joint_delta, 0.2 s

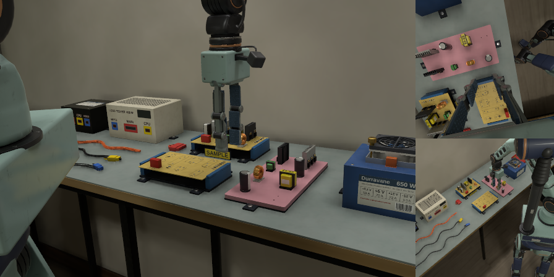R joints -55 38 -8 104 9 39 79, 351 371 110, -1 0 -100, -61 -80 1, 44. Torso joints 407. Base. Camera 266 -428 350, 5 96 -28, 100 -7 -5

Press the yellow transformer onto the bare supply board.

R565523499454497522440500 B500500500
